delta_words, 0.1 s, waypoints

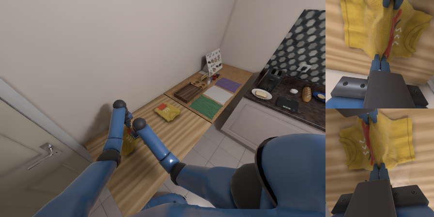R -175 702 404, -21 95 23, 69 -3 72, 7. L -267 701 492, 2 100 2, -70 3 -71, 7. Base. Camera 819, 0 72 69, 100 0 0

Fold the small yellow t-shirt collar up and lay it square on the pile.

R right 3 up 36 near 1 tipaway 3 ccw 2 tipright 3 open 1 L left 1 up 36 near 4 tipaway 3 ccw 3 tipright 3 close 2 B500500500
